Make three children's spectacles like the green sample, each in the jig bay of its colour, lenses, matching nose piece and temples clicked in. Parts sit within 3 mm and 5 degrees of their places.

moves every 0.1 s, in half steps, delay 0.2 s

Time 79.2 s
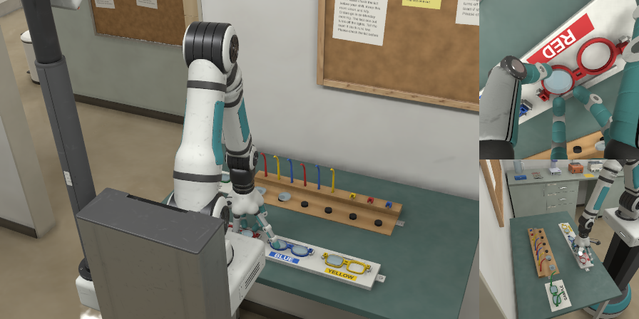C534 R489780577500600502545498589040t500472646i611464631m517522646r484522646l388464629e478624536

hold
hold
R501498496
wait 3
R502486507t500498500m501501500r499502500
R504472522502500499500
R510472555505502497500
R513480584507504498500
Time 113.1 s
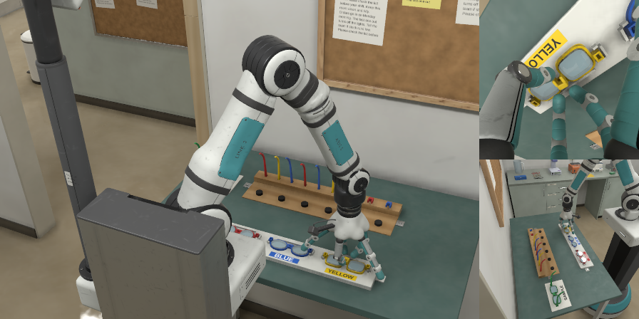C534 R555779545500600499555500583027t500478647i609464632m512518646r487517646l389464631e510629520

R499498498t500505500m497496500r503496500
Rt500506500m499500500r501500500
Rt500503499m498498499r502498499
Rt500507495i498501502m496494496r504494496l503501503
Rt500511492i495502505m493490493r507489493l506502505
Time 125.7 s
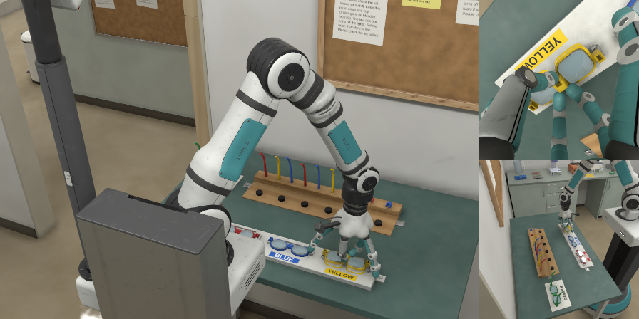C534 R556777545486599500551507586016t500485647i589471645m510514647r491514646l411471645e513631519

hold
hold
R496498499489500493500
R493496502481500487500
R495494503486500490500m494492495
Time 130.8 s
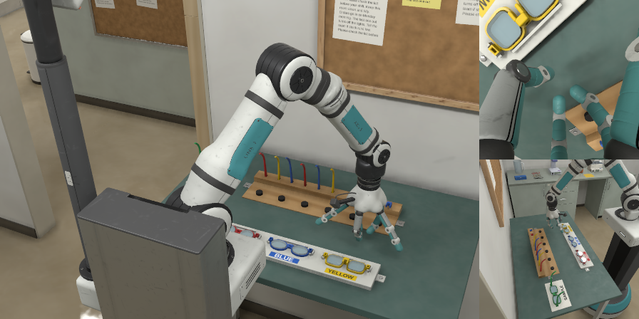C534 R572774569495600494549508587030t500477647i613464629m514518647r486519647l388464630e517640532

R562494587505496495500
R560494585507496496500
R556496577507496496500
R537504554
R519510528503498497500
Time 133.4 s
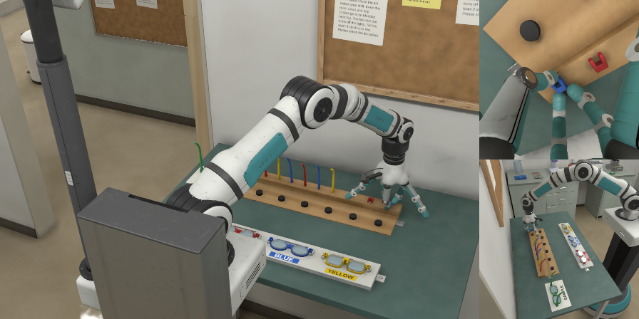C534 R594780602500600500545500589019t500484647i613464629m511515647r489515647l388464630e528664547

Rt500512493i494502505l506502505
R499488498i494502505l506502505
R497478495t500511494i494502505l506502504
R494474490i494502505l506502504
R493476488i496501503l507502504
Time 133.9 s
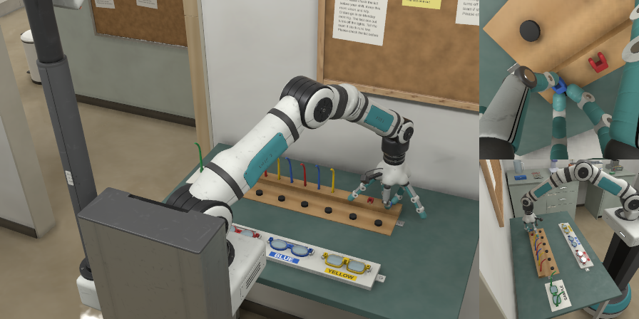C534 R594779602500600500545500589017t500486646i604466637m510514646r490514647l396467637e527662546

R494486490l507502504
Rl507502504
Rl507502504
hold
R497498497
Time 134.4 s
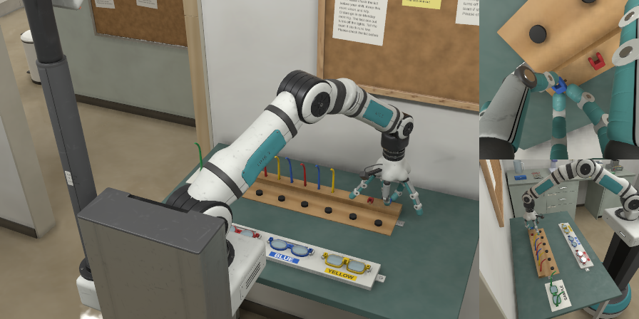C534 R593775601500600500545500589017t500486646i600467640m510514646r490514647l406470643e526660545

R480498488
R458498478
R429496464
R407496454
R398498450499498502500
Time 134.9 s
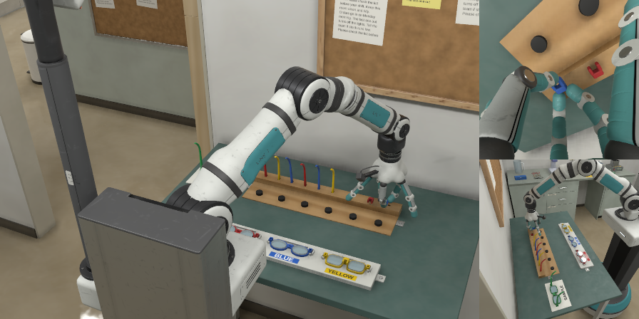C534 R587775597500600500545500589017t500486646i600467640m510514646r490514647l410471645e522652543

R398500448
R400498448
R398498448499500502500
R399498446501500504500
R398498448
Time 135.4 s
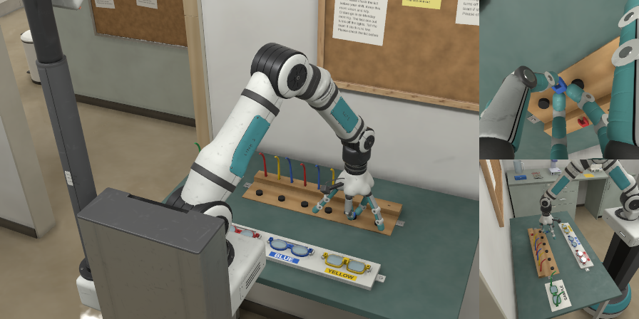C534 R559775583500600500544500590017t500486646i600467640m510514646r490514647l410471645e508635536

R400500448
R400500448
R402498449499498504500
R409500453
R437506466
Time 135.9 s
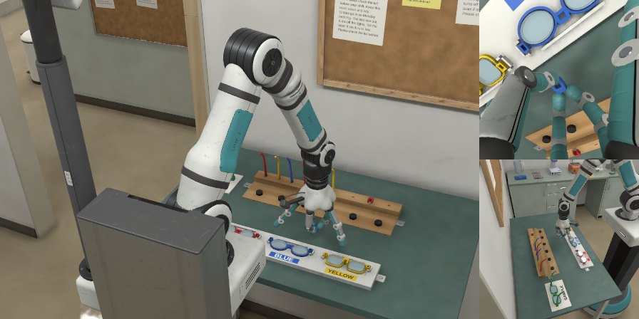C534 R534775570498600500544500590017t500486646i600467640m510514646r490514647l410471645e498627530

R464510480
R486508490
hold
Rr508490494l501500500
hold
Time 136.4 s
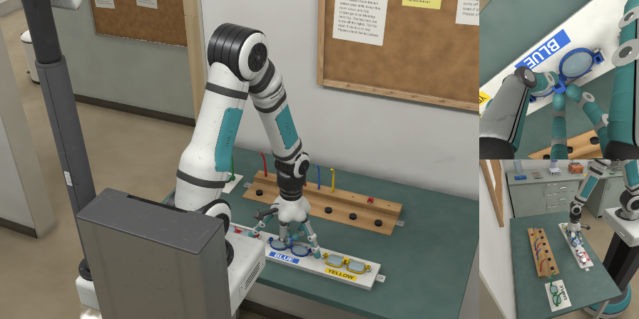C534 R519777563497600500543501590017t500486646i600467640m510514646r490514647l410471645e492623527

hold
R501504498500502500500
R501510498
R501510498
R501508498
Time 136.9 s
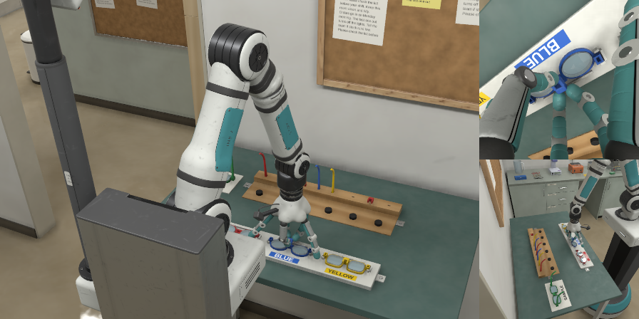C534 R519778563497600500544502590017t500485646i600467640m510514646r490514647l411471645e492624527

R501508498
R501506498
R501502498
hold
hold
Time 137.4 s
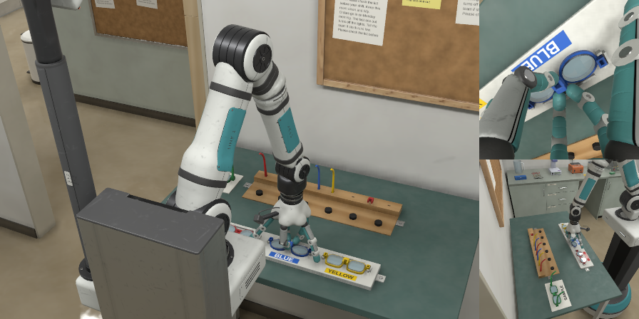C534 R519780563497600500544502590017t500485646i600467640m510514646r490514647l411471645e494625530

Rt500506497m496495497r504495497
Rt500499500m499500500r500499500
Rm500501500r500501500
Rm501501500r500501500
Rt500500499r500501499
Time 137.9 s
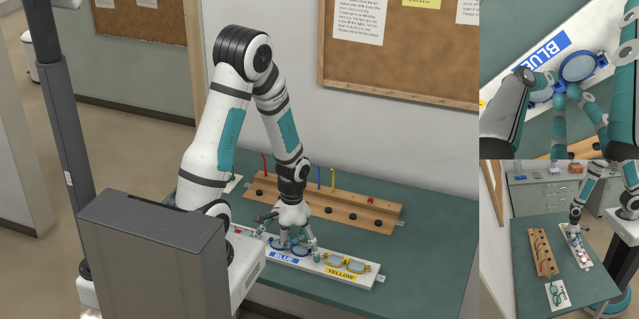C534 R519780563497600500544502590019t500484647i600467640m511514647r490514647l411471645e494625530

Rt500499500m501501500r499501500
Rt500496500m502503500r497503500
Rt500496500
Ri504499497m501502500r499502500l493498497
Ri506498495m500500499l487496492
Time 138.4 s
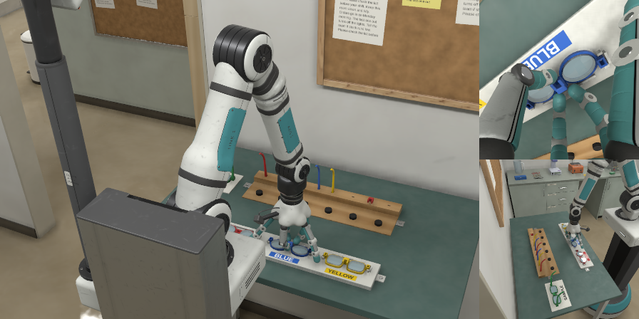C534 R519780563497600500544502590024t500481646i600467640m512517647r488517647l411471645e494625530

Rt500499500i505499496m499500500r500499500l484495490
Ri510497492l485495490
Rl490497493
Ri507498494l493498494
Ri504499496l496499496
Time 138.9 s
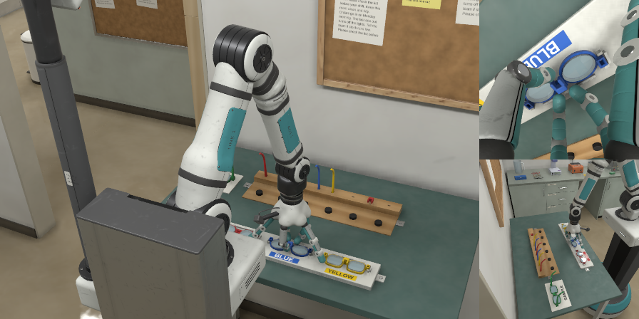C534 R519780563497600500544502590027t500479646i607465634m512518647r487517647l392465633e494625530

R501494498i504499496
R499484498l498499498
R498480493501500498500t500503501m498497500r503497500
R493482486502502494500t500504501m497495500r504496500
R493488488t500505500r504495500
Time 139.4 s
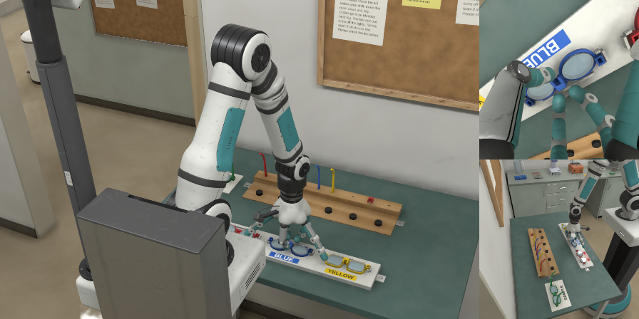C534 R519778562497600500544501590026t500479647i612464629m512517647r488517647l388463629e492624527

R496496493499500498500t500503499m499498499r501498499
R501502498t500507497i498501502m497495497r503495497l502501502
Rt500501499i500500501m499499499r501498499l499500500
R501502498t500505498i498500502m497496498r503496498l501501502
Rt500507496i494502505m496494497r505494497l506502505
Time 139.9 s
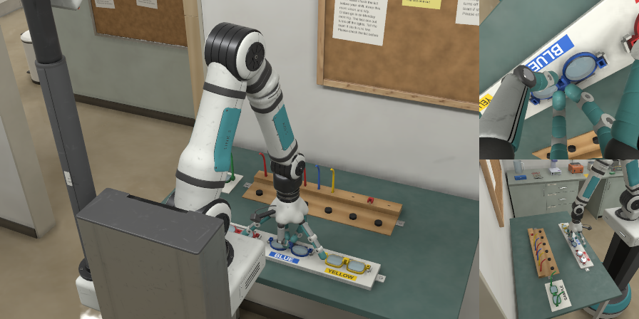C534 R518777561500600500545500589011t500487645i612464630m508511645r492511645l388464630e490623526

R501504498t500510494i493502506m494492495r506492495l506502505
R501510498t500507496i493502505m495494496l508502506
R501514498t500493504i507498493m502504502r498504502l493498494
R501516498t500492505i507498494m502506503r498506503l492497494
R499514498m502507504r497508504
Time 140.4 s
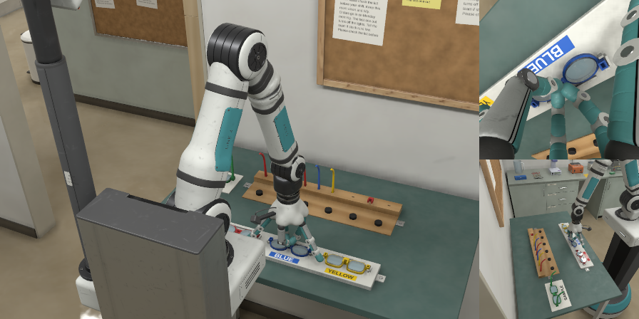C534 R518779561500600500545500589000t500492642i602467638m507505642r494505643l398467638e492624528

R499512496t500497502m502508506r497510506l495498496
R499506496m502509507r496511507l496499496
R499496496m503511507r496512507
R501490498t500496500m507516506r493517506
R502490499t500493500m509518505r491519505l498499498
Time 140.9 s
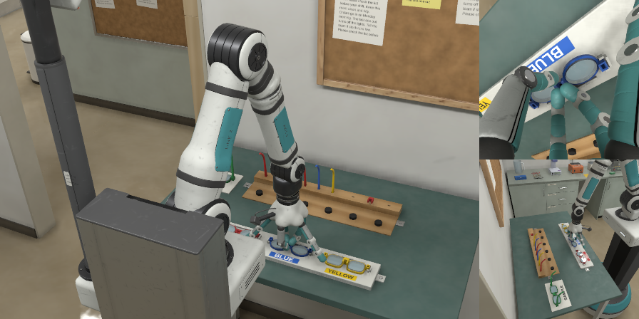C534 R518778561500600500545500589008t500485647i606466635m506508645r493508645l390464631e491623527

R503494503m509515503r491516503l498499498
R506498510m506508501r494509501
R506502510m500497498r500496498l496499496
R503506503m497493497r503492497
R501508498m497493498r504492498
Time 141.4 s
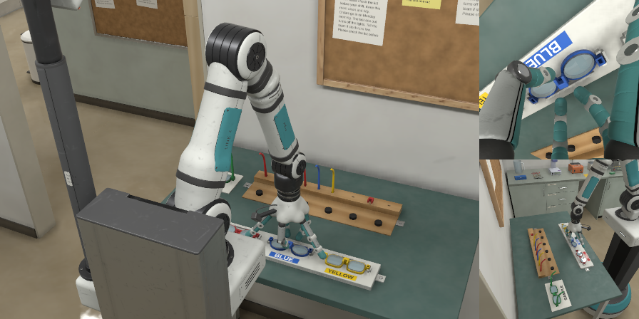C534 R519777562500600500545500589038t500479647i606466635m516525649r484526649l391464632e491623527

R499510498
R499510498
R501508498
R501504498
hold
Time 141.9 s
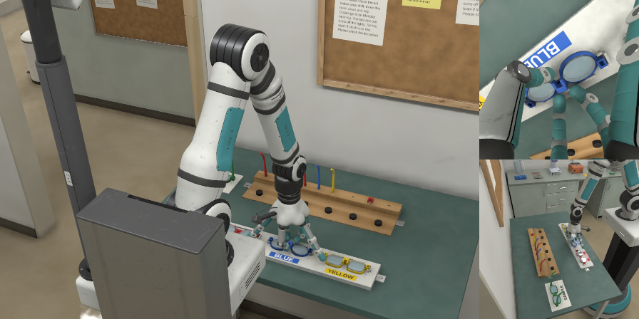C534 R519780562500600500545500589028t500478647i606465635m513518647r487518647l390464632e492625529

hold
Rt500503500i506498494m498497500r502496500l497499497
Rt500505500m497496500r503495500
Rm497495500
Rt500505500m497495500r504495500
Rt500505500m500499499r501499499
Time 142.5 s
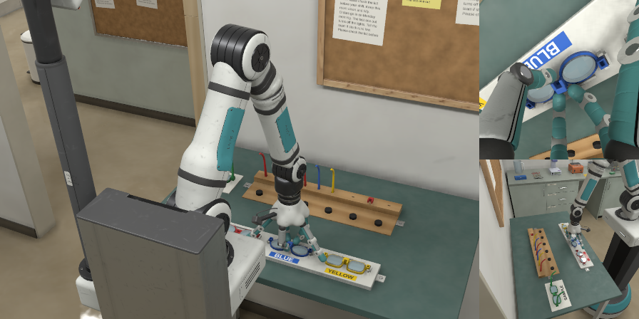C534 R519780563500600500545500589021t500482647i608465634m511515647r489515647l390464632e493625530

Rt500503498m497497497r503496497
Rt500507495i502499498m494493495r505492495l500500499
Rt500511492i499500501m491489493r508488492l503501503
Rt500512493i496501503l506502505
Rt500511494i495502504m493491494l506502504
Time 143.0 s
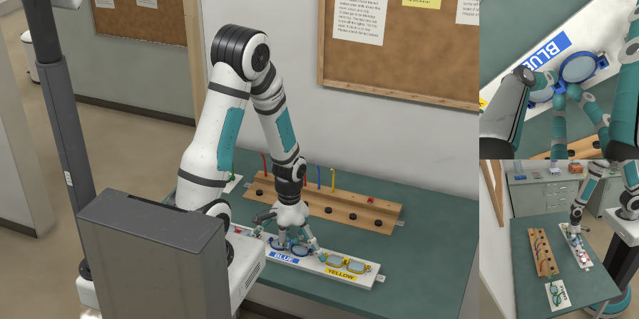C534 R519780563500600500545500589017t500485646i608465634m510514646r490514647l391465633e493625530

Ri495502504l505502504
Ri494502504l506502504
Ri496501503l506502504
R501496496l504501502
R501494496i498501501l504501502
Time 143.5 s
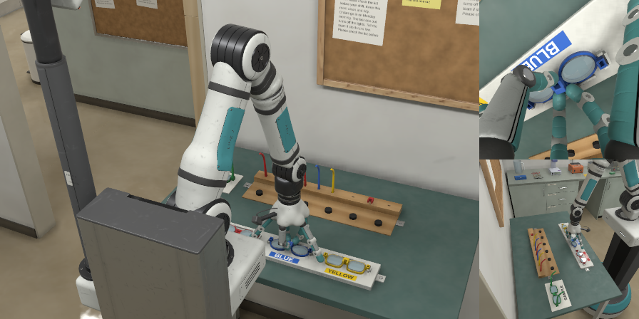C534 R519780563500600500545500589016t500485646i600468640m510513646r490514647l401468640e493625530

R499492496i500501500l504501502
Rl505502503
Ri498500501m493492495l505502502
hold
hold
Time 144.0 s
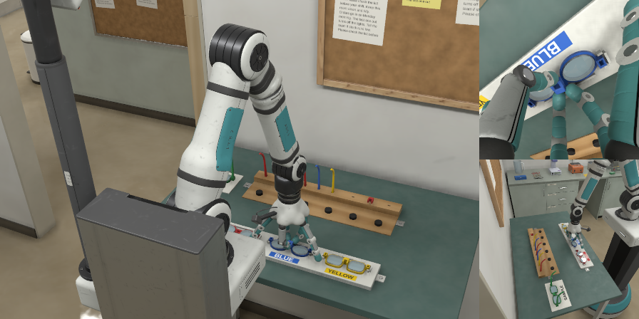C534 R519779562500600500545500589016t500485646i599469641m510513646r490513646l408470644e492624529

R501498498i497501501l502500501
R501496498
Ri497501501
Ri496502502
Ri495502502
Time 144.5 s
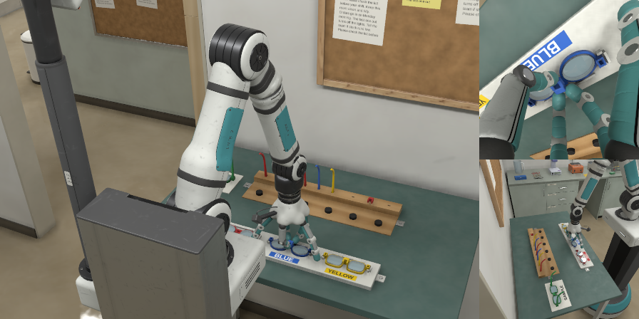C534 R519779562500600500545500589016t500485646i594469643m509513646r490513646l411471645e492624529

hold
R501496498
R500490500
R500484500
R501488498
hold
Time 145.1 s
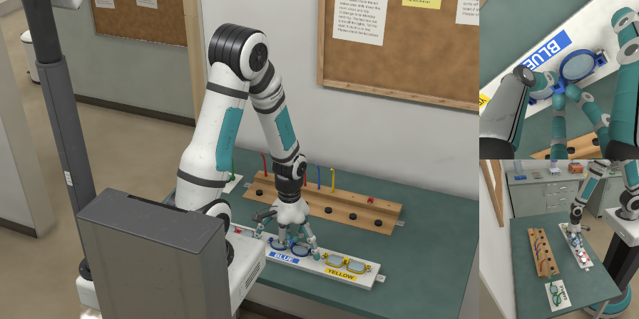C534 R519778563500600500545500589016t500485646i589471645m509513646r490513646l411471645e491623527

R501498498
hold
R501500498
R499506498502492501500
R498510499504486501500
R498510499
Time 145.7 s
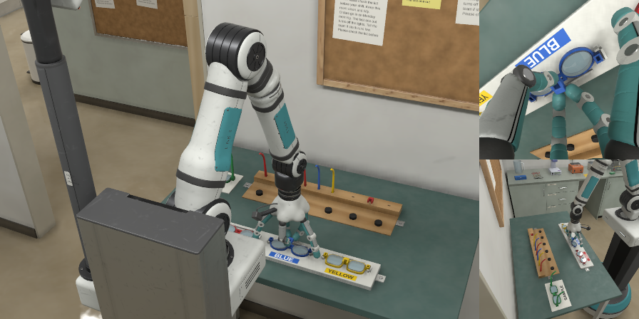C534 R519777563500600500545500589016t500485646i589471645m509513646r490513646l411471645e491623527

R501510498
R501508498
R501506498
hold
hold
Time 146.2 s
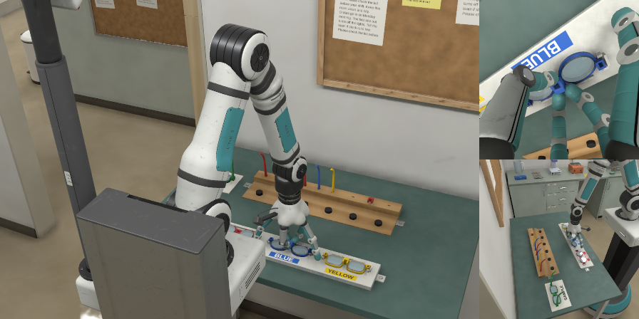C534 R518780563499600501539499592016t500485646i589471645m509513646r490513646l411471645e493625529

hold
Rt500506497m497496498r504495497
Rt500499500m500499500r500499500
Rm500501500r500501500
hold
Rt500500499m500501499r500501499
